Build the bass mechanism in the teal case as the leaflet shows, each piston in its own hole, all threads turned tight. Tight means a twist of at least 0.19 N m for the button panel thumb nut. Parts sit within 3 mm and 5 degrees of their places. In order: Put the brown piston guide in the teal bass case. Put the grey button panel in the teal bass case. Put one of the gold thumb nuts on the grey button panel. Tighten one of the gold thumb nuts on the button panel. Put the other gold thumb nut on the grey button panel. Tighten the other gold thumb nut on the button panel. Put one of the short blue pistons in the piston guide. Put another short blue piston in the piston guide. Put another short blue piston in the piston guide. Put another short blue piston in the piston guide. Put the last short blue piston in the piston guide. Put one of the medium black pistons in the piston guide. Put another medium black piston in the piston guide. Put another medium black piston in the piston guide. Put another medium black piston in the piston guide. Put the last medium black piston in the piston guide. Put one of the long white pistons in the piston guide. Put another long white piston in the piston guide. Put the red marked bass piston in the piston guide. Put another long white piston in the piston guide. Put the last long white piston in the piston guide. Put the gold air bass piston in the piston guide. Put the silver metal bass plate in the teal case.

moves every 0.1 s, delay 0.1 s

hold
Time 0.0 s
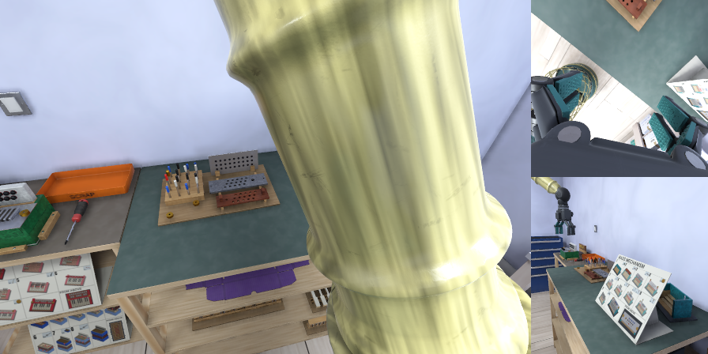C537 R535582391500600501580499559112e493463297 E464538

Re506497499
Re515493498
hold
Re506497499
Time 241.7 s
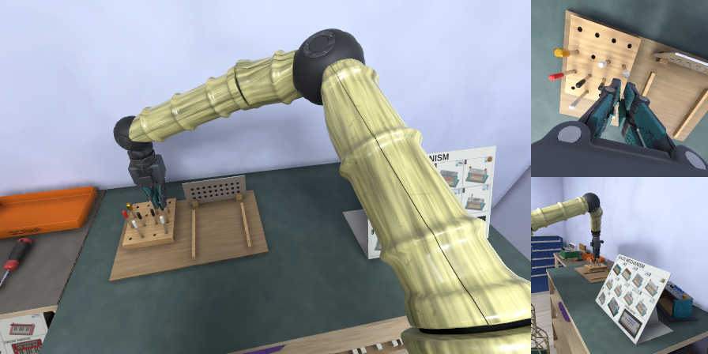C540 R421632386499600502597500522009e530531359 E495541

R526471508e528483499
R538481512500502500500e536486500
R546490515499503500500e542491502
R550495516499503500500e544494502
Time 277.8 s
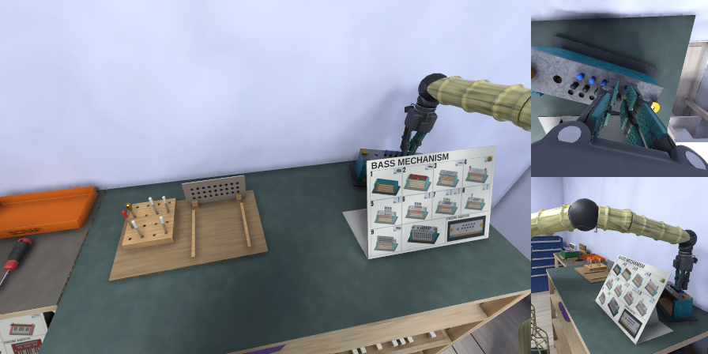C540 R636633454500600499599500488015e642554337 E495541

R462488490500498499500
R449492488500497500500e501489496
R441498486500497501500e500492498
R437502484500497501500e496492502
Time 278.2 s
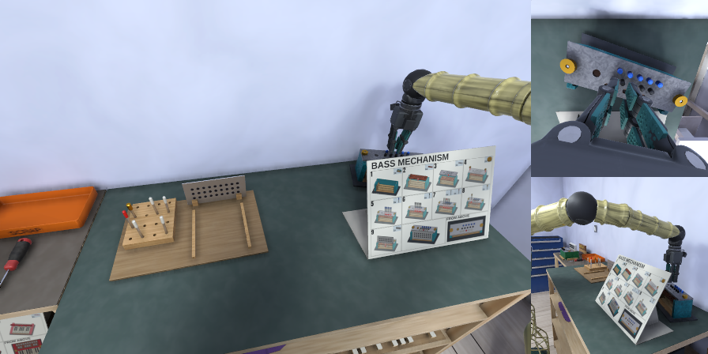C540 R615629449501600500600499492015e643547335 E495541

R436502484e492490504
R435501484500498500500e489491507
R435500484500497500500e487492509
R436501484499497501500e484493511
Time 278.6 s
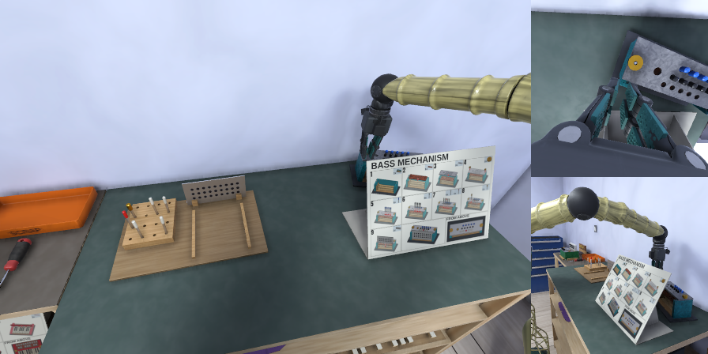C540 R587630441501600500600499495015e639543338 E495541

R436501485500497501500e481491512
R436501485500497501500e479492513
R436501484500497501500e477494515
R436501484500497500500e475495516
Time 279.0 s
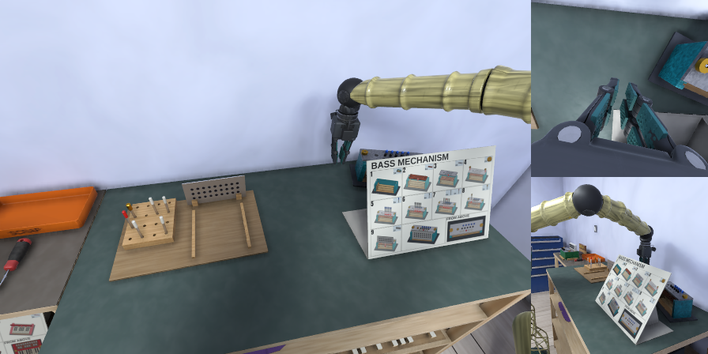C540 R563631435500600500600500499015e632540342 E495541

R437501485500497500500e472494516
R437501485500497501500e469494517
R437501484500497501500e468494516
R436501484500497501500e465495517
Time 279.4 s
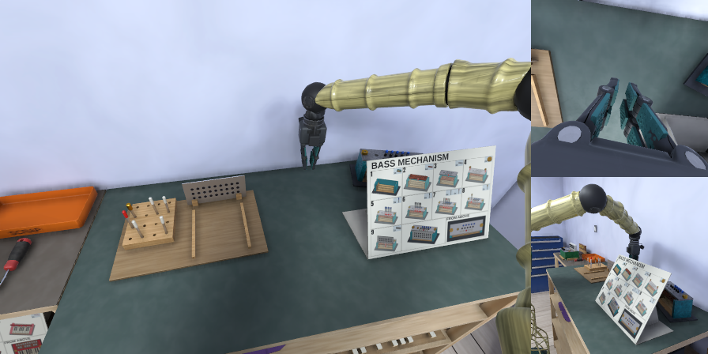C540 R535631428500600501600500504015e619537349 E495541

R436502484500497501500e462496517
R437501485500497501500e461496516
R437501485500497500500e459498515
R437501485501497500500e457499514
